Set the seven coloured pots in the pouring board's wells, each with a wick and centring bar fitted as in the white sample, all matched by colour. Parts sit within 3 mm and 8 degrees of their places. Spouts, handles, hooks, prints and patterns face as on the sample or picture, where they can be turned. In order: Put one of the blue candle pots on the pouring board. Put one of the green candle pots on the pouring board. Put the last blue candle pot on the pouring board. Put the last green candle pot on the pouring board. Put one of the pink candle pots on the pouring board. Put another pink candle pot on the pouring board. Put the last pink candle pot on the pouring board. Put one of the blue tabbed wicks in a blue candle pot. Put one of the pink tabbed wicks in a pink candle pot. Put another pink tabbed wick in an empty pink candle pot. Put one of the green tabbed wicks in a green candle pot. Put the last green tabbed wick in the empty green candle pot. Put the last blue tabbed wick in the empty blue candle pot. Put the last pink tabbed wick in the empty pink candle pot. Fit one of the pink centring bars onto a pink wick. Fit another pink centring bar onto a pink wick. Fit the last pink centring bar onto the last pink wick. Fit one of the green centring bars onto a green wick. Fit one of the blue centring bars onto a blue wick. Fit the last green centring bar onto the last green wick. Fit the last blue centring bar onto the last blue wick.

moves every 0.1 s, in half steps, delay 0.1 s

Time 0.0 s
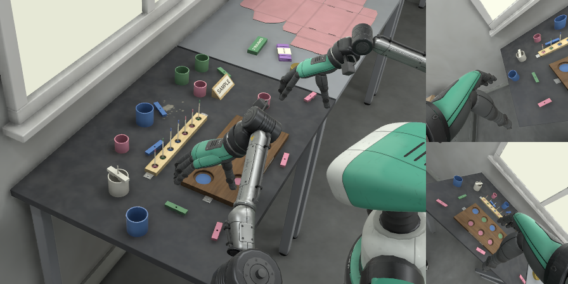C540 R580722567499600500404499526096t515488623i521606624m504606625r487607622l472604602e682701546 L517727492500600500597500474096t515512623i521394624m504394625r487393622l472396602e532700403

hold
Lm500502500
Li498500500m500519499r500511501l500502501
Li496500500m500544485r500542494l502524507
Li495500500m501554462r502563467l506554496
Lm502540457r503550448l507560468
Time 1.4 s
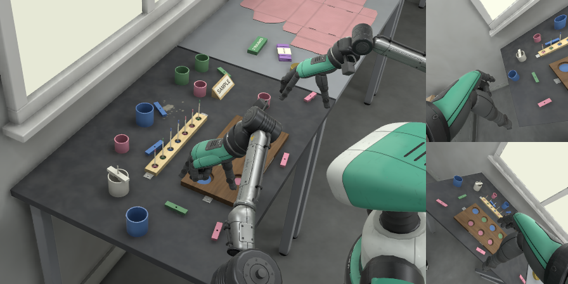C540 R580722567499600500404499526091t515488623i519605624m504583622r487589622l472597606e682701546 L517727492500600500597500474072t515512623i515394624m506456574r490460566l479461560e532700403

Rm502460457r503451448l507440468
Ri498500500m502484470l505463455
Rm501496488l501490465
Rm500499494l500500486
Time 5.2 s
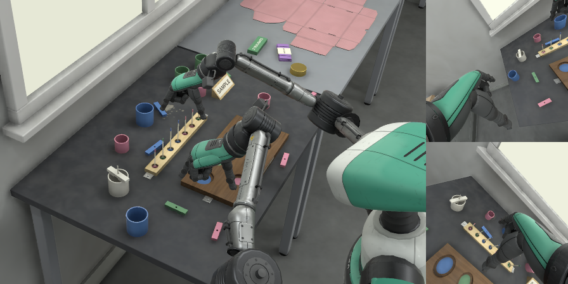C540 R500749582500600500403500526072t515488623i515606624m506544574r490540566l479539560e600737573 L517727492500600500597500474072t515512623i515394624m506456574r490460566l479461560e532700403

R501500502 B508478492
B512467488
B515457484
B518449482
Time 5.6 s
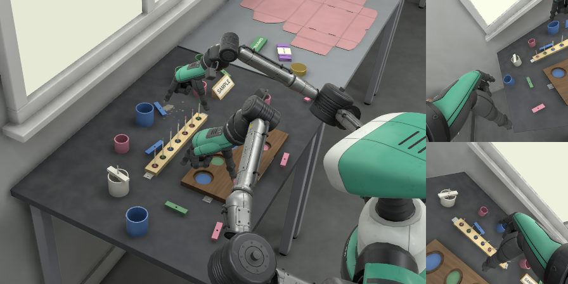C540 R504749598500600500404500529072t515488623i515606624m506544574r490540566l479539560e603737587 L517727508500600501596500471072t515512623i515394624m506456574r490460566l479461560e530700419

B519443480
B521438478
B522435476
B523433475
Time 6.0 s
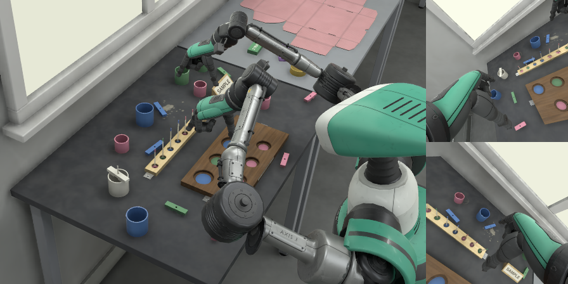C540 R512749632500600500406500535072t515488623i515606624m506544574r490540566l479539560e611737615 L520727542500600500594500465072t515512623i515394624m506456574r490460566l479461560e527700452

B523433476
B522434476
B521437477
B519442479
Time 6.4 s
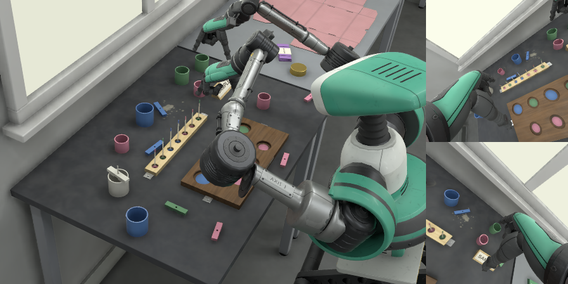C540 R524749669500600500409500541072t515488623i515606624m506544574r490540566l479539560e621737644 L525727578500600500591500459072t515512623i515394624m506456574r490460566l479461560e526700488

B518449482
B515457485
B512466488
B508476491
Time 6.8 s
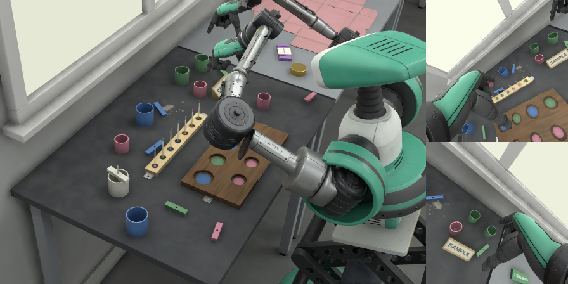C540 R533749694500600499411500545072t515488623i515606624m506544574r490540566l479539560e629737664 L530727603500600500589500455072t515512623i515394624m506456574r490460566l479461560e527700512

B505486494
hold
hold
hold
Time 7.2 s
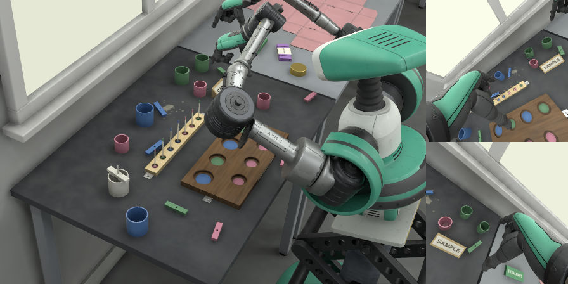C540 R535749698500600500411500546072t515488623i515606624m506544574r490540566l479539560e630737668 L532727607500600500589500454072t515512623i515394624m506456574r490460566l479461560e527700517

hold
hold
R491514508t500502501i500498501 L490508507t500498501i500502501
R476532515t500507502i500493502 L474518507500502500500t500493502i500507502
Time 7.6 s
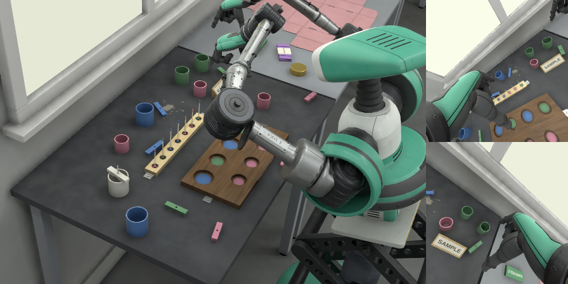C540 R534749698500600500411500546072t515488623i515605624m506544574r490540566l479539560e630737668 L531727607500600500589500454071t515512623i515395624m506456574r490460566l479461560e527700517

R454562528t500512501i500488501 L449538514500504500500t500488501i500512501
R435584540t500513500i500489500 L429554522500506500500t500487501i500511501
R428600547499500503500t500509500i500492499 L412566530500508500500t500494502i500504501m500500499r500500499l500500499
R431600545i499498499 L404570531500508500500t500505499i499498500m500500501r499500500e488540503
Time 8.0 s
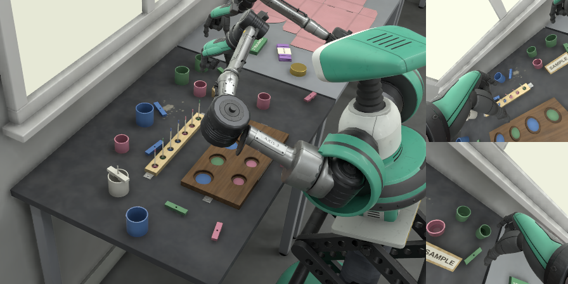C540 R523765705500600499411500546050t515502626i515590625m506544574r490540566l479539560e619741664 L518737611501600500587499450052t515498626i515407627m506456574r490460566l479461560e524707517

R451580531i499497500 L401574531500508500500t500503498i500500499m500500501r499500500e491538508
R472552516t500502498i500498500 L401572531501508502500t500496498i500499498r500500501
R493526507t500502500i501490500r500500499l500500499 L402572532501508502500t500497499i500500499l501500500
R499510503t500499500i500499500r500501500l501500500 L403572534501508502500t500498500i500502500
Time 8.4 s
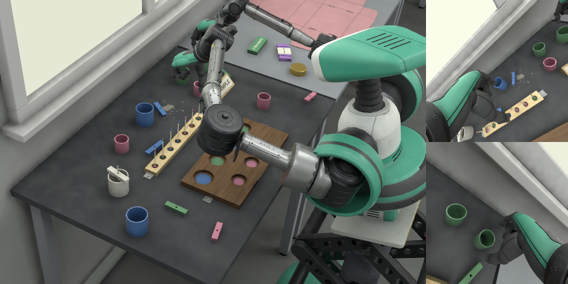C540 R516777710499600499411500546045t515505625i515586625m506544574r490540566l478539559e611743661 L497752618501600499584499445052t515499624i515406625m506456575r490460566l479461559e523715520

Rt500501500 L403574534501508502500t500491501i500511501m500500499r500500499
L402574532501508502500t501480500i501521500m500500497r500500497l500500498
L408570531501508502500t500499500i500501500m500500499r500500499l500500501
R500498500 L420562528502506503500t500507499i500491499m500500501r500500501l500500501
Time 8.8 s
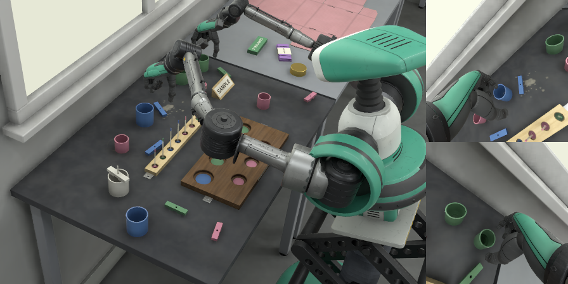C540 R516777710499600500411499546044t515506625i515587625m506544574r490541566l479539560e612743661 L477768624501600498580498441033t516486625i516421626m506456573r490460565l479461558e526725530

L448548519t499511499
L473534510
L491518504
hold
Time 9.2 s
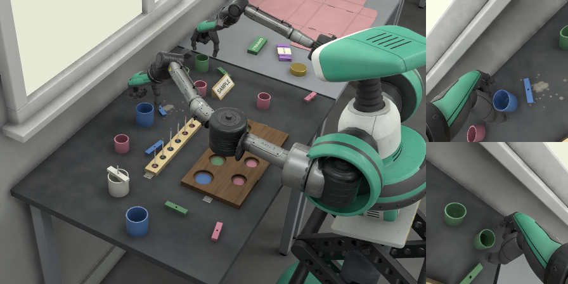C540 R516777710499600500411499546044t515506625i515587625m506544574r490541566l479539560e612743661 L470776626500600499580499440049t515497624i515409625m506456574r490460566l479461560e530729537

hold
hold
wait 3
R501498497 L501496497
hold
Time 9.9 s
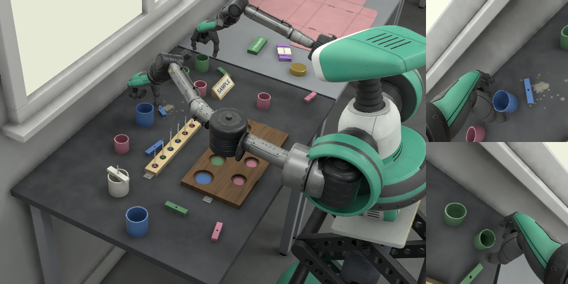C540 R516777710499600500411499546044t515506625i515587625m506544574r490541566l479539560e612743661 L470776626500600499580500440049t515497624i515409625m506456574r490460566l479461560e529729536

hold
R500498500
hold
L500500500
L500506493501502497500
L501512487e489498483
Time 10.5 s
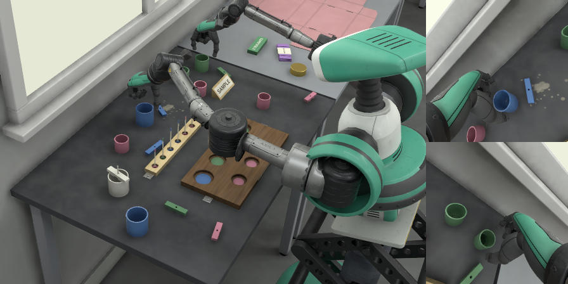C540 R516777710499600500411499546044t515506625i515587625m506544574r490541566l479539560e612743661 L470776626500600499580499439049t515497624i515409625m506456574r490460566l479461560e529730536

L500522488
L498526494
L502528499
L500522500
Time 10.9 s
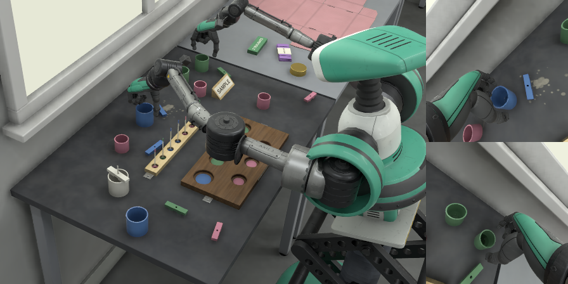C540 R516777710499600500411499546044t515506625i515587625m506544574r490541566l479539560e612743661 L470781624501600499579499439049t515497624i515409625m506456574r490460566l479461560e528731534

L500512500
hold
hold
L500496500t500496500i500504500
L497494499501498502500t500491500i500510500
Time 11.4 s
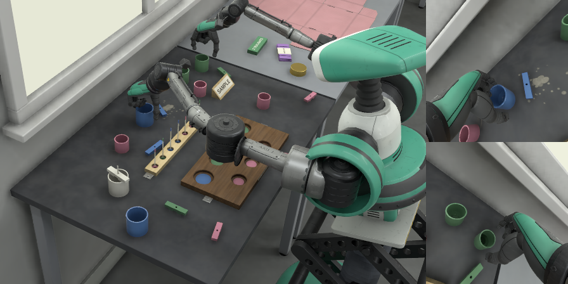C540 R516777710499600500411499546044t515506625i515587625m506544574r490541566l479539560e612743661 L470783624501600499579499439048t515496624i515410625m506456574r490460566l479461560e528732534

Lt500487500i500513500
Lt500496500i500504500r500500499
Lt500492500i500507500m500500497r500500498l500500498
L500498500t501489499i501511499r500500497
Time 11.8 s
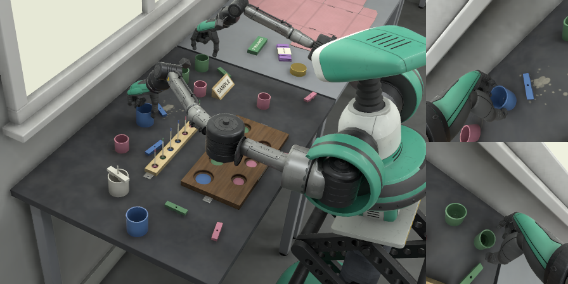C540 R516777710499600500411499546044t515506625i515587625m506544574r490541566l479539560e612743661 L469782624500600500580500440035t515488624i515419625m506456574r490460565l479461559e528732534

L500490500m500500497r500500497l501500497
L504476500t501488499i501512499m500500497r500500497
L522448493m500500497r500500497l501499498
L544426483m500500497r500500497l501500498
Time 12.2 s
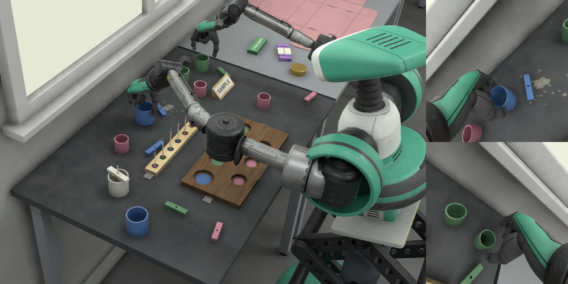C540 R516777710499600500411499546044t515506625i515587625m506544574r490541566l479539560e612743661 L471777624500600500580500440033t515487624i515420625m506456569r490460562l479460556e527729532

L571414470m500500497r500500497l500500498
R502498499 L597416461e474450431
L615430454499500498500m500500497r500499497l500500498e479454428
L628450451e486464438
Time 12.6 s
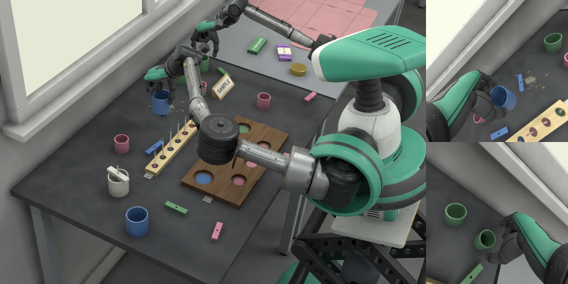C540 R516777710499600500411499546044t515506625i515587625m506544574r490541566l479539560e612743661 L489761617499600501580501440033t515487624i515420625m506456566r490460559l479460554e522720518

L634476449m500500497l500499498e490478447
L634496449e492486455
L633522447m500499498r499499499e494498468
L629540450e496506479
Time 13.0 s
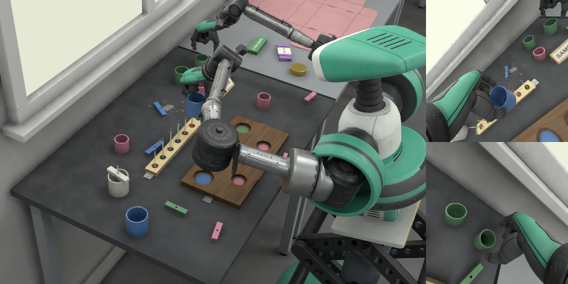C540 R516777710499600500411499546044t515506625i515587625m506544574r490541566l479539560e612743661 L515760608499600501580501440034t515487624i515421625m506456563r490459557l478459552e520717508

L620554453t500488499r500498499l500499499e497514492
L604560459e498516501
L573556472
L540540484
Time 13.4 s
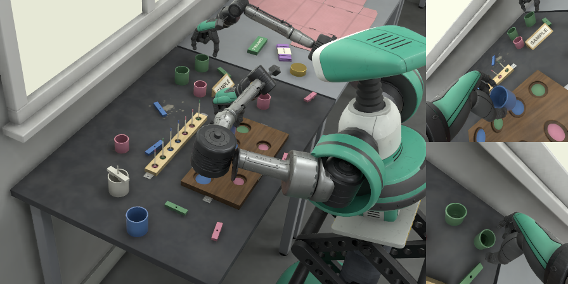C540 R516777710499600500411499546044t515506625i515587625m506544574r490541566l479539560e612743661 L536771600499600500580501440034t515487625i515420625m506455562r490457556l478458551e520720507

L517522494
hold
hold
hold
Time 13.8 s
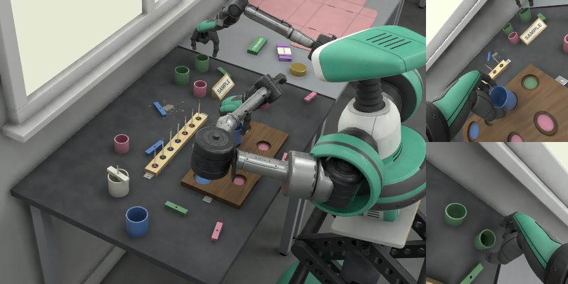C540 R516777710499600500411499546044t515506625i515587625m506544574r490541566l479539560e612743661 L538774599500600500580500440034t515487625i515420625m506455562r490457556l478458551e520722508

L500500500
hold
hold
hold
R498504489501500497500 L497506499499500498500
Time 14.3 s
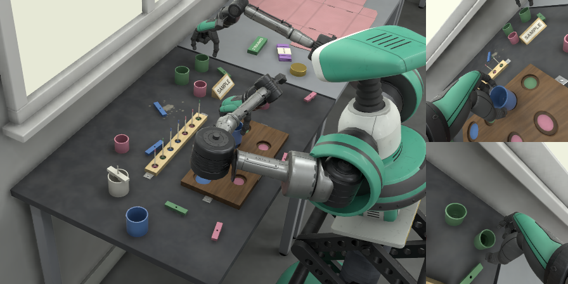C540 R516777710499600500411499546044t515506625i515587625m506544574r490541566l479539560e612743661 L538774599500600500580500440034t515487625i515420625m506455562r490457556l478458551e520722508

R495510482 L493514500500500496500
R494522483501500497500 L494520499
R497528492 L497520499
R499528498 L500518500
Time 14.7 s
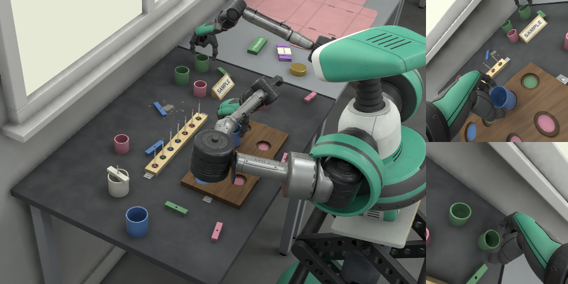C540 R515781707501600500411501546044t515506625i515587625m506544574r490541566l479539560e612745660 L537777599502600500580498440034t515487625i515420625m506455562r490457556l478458551e519724507

R501520502 L500514500
R500510500 L502508499
R502504499
hold
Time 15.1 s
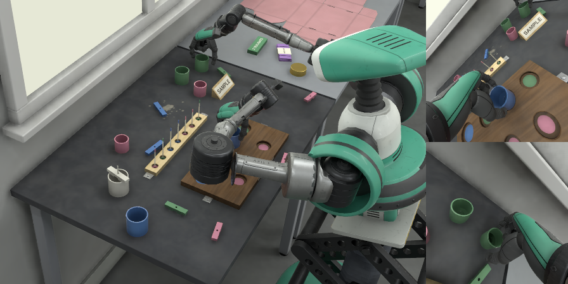C540 R515784707501600500411501546044t515506625i515587625m506544574r490541566l479539560e612746660 L537779599502600500580498440034t515486625i515420626m506455562r490457556l478458551e519725507

hold
L502498499499500498500
hold
hold
R496498498t500501500i500497500 Lt500492499i501509499
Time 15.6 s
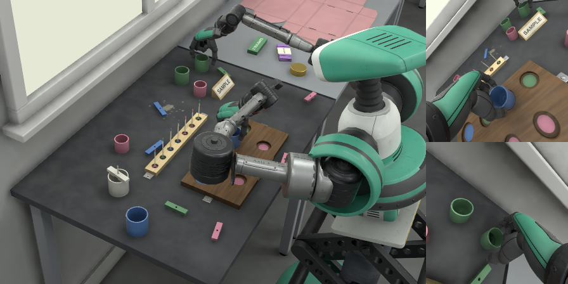C540 R515784707501600500411501546044t515506625i515587625m506544574r490541566l479539560e612746660 L537779599502600499580498440034t515486625i515420626m506455562r490457556l478458551e519725507

R493496497t500507500i500491500 Lt500497500i500503500
Rt500510500i500488500 Lt500501500i500499500
Rt500510500i500494500 L500496500t500502500i500499500
Rt500508500i500495500 L500482500t500502500i500499500
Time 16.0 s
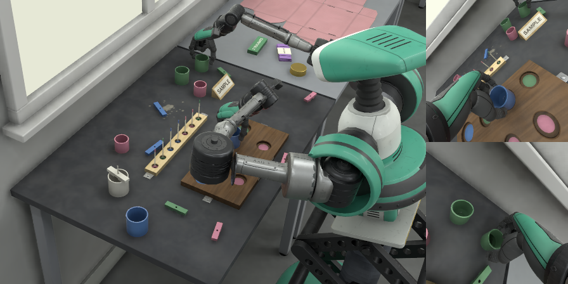C540 R514784707501600500411501546032t515514625i515577625m506544574r490541566l479539560e611746660 L537779599502600499580498440036t515487625i515418626m506455562r490457556l478458551e519725507

R500498500t500499500r500500499 L499464498t500502500i500498500
R500490500t500502499i501491499m500500498r500500498l500500498 L489448483500506500500t500505500i500495500m500500502r500501501l500501501e499472472
R501480497t501508498i502488498m500500497r500500497 L473444462500512500500t500509500i500492500m500501506r500503503
R509460477m500500497r500500497l500500497 L448458431502522499500m500502507r500502506l501502505
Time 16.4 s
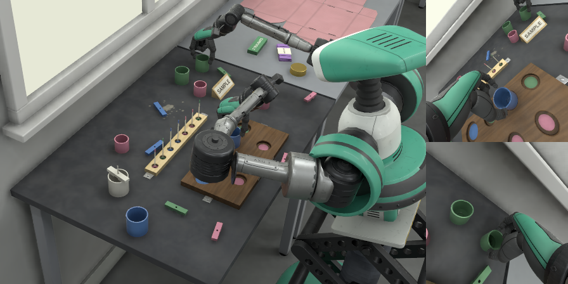C540 R514783707501600500411501546031t515514624i515575625m506544573r490541565l479539559e611745660 L536772597502600499578498438042t515491625i515414626m506455564r490458557l478459551e519721502

R517444453t501513498i501489498m500500497r500500497e538490518 L430482402502528499500m500501507l501501504
R531444416t501513499m500500497r500500497l501500497 L419498386500532500500m500500506r500500503
R543450386m500500497r500500497 L416502385500534500500r500500502l500500504
R552466371m500500497r500500497l500501498 L417504387500534500500r500500502
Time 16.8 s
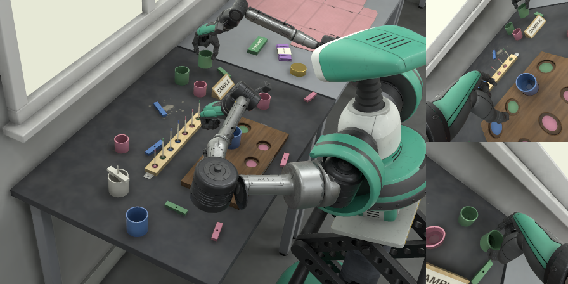C540 R518773695500600501411500546029t515515624i515574625m506544569r490540561l479539555e622745664 L522768578502600499564498424050t515498625i515410626m506457573r490460562l479460556e524724471

R553476368499498498500m500500497r500500497l500500498 L414504386500534500500r500500502l500501502
R552490364 L413504385500534500500m500500501r500500502l500500501
R552498364m500500497r499501498l500501498e540498507 L413504385501534502500r500500502
R552504364 L413506385501534502500
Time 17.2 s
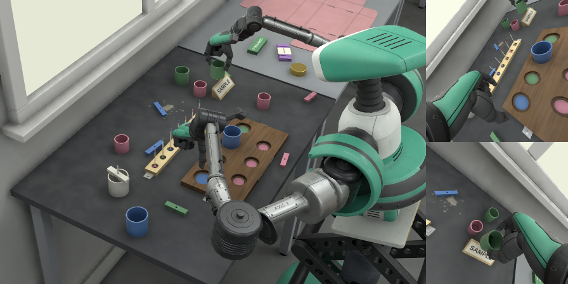C540 R529769668500600501411500546029t515515624i515574625m506544566r491540558l479539553e633746667 L505769554502600499545499410050t515498625i515410626m506457574r490460565l478461559e537728449

R552508364 L414504386501534502500
R552510364m500501499r500501499l500501499 L414504386500534500500
R551510365 L414504386500534500500
R550512370 L421506392500534500500e501494497
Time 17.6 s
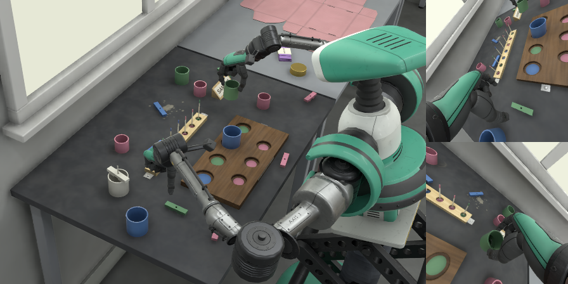C540 R540771641500600501411500545030t515515624i515574625m506544563r490542557l478541551e635748666 L488770530501600500522500403050t515498625i515410626m506457574r490460566l478461559e543729443

R544514384499500498500r500501499 L430510402499530503500
R532518417 L449514433499520503500
R519522452 L473520462
R509516480 L489514486
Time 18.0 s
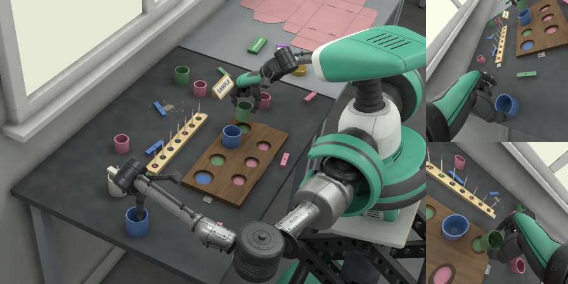C540 R548774620500600501411500546030t515515624i515574625m506545563r490542556l478542551e630751665 L475773513501600501505501400050t515498625i515410626m506457574r490460566l478461559e542729444

hold
R499498498499500498500
R500498500
hold
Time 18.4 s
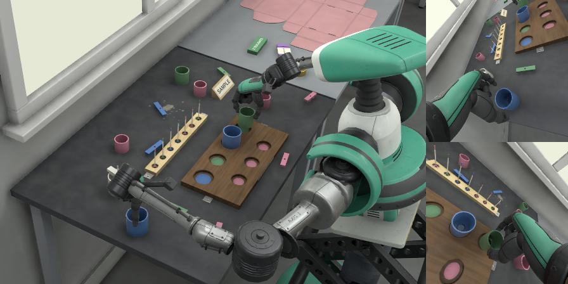C540 R548775619501600500411501546030t515515624i515574625m506545563r490543556l478542551e629752664 L474774512501600500505500400050t515498625i515410626m506457574r490460566l478461559e542729444

hold
hold
R495508503 L503516501499502503500
R491518504 L504532502
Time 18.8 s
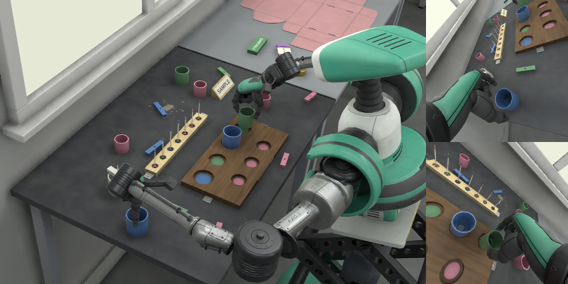C540 R548775619501600500411501546030t515515624i515574625m506545563r490543556l478542551e630752664 L474774512501600500505500400050t515498625i515410626m506457574r490460566l478461559e542729444

R491528504499500498500 L504538502
R495530503 L501530502
R498526501e507500500 L502518499
R500516500
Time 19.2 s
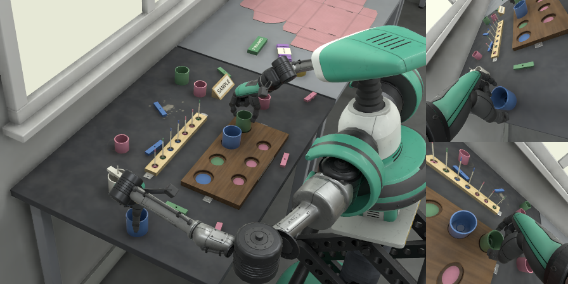C540 R547781620502600499411502545030t515515624i515574625m506545563r490543556l478542551e631754664 L475781512500600500504500400050t515498625i515410626m506457574r490460566l478461559e542730443

R500506500
Rt502512498
hold
hold
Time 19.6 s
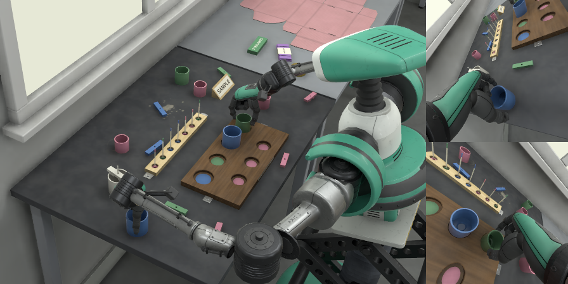C540 R547783620502600500411502546030t516515624i515574625m506545563r490543556l478542551e631753664 L475781512500600500504500400050t515498625i515410626m506457574r490460566l478461559e543730443

hold
Rt500506500i500495500 L498498501501500502500t500496500i500505500
Rt499500500i500499500 Lt500490500i500510500
Rt500499500i500501500 Lt500489500i500511500
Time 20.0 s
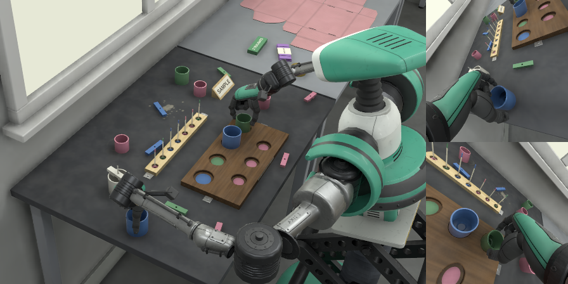C540 R547783620502600500411502546031t516514624i515575625m506545563r490543556l478542551e631753664 L475781512499600500504500400043t515494625i515415626m506457574r490460566l478461559e543730443

R501498502t500499500i500501500 Lt500490500i500504500
R501486502t500498500i500502500 Lt500498500i500505500
R499470503t500497500i500503500 L500498500t500501500i500503500
R492452510t500492500i500510500m500499504r500500503l500500502 L500492500t501497499i501508499m500500498r500500499l501500499
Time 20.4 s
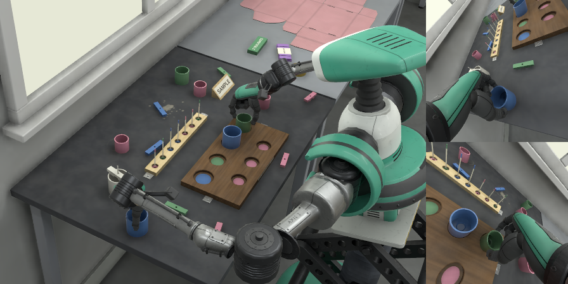C540 R547780620502600499411502546035t516512624i515577625m506545563r490543556l478542551e630752664 L475781512499600500504500400035t515489625i515420626m506457574r490460566l478461559e543730443

R482444524i500510500m500498507r500499504l500499503 L501484502t501490499i501510499m500500497r500500497l501500497
R460456552t499496500m500498507r500497504l501498506 L507468507t501489499i501510499m500500497
R442478576m500500506r500498505 L518456517t501486499i501512499m500500497r500500497l501500497
R429496593t500501500m500501504r500500504l500500503 L538462540t500487499m500500497r500500497
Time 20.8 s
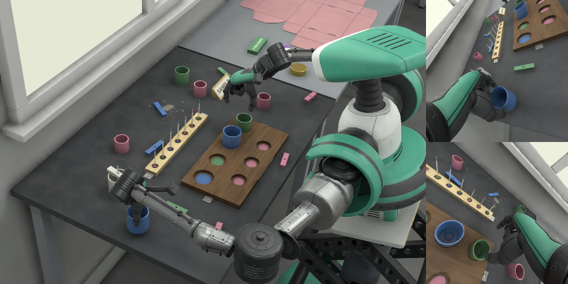C540 R539772629502600499411502546045t515505624i515587625m506543571r490540561l479540556e628749665 L476776514499600500504500400034t515488624i515422626m506457571r491460563l479461556e543729443

R424502599501500502500m500501503r500501503l500500502 L558476565m500500497l500500498
R421506603r500500502l500500502e476494496 L575488583i501512498m500500497r499500497l500500498
R421508603r500500502e471492495 L583490592
R423506605 L588492596t501487499m500500497r500499497l500499498
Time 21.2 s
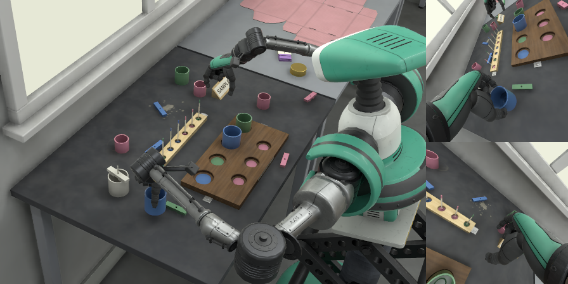C540 R523772650503600500411502546044t515506624i515587625m506544574r490540565l479540559e622748664 L490772529499600500504500400033t515488624i516422626m506457567r490460559l479461554e543729443

R421506603r500500501l500499501 L588492596
R421506603502500503500 L588492596m500500497l500499498
R422508600 L586492592e468492535
R429510593 L580496587m500499498r499499499l500499499e466492539
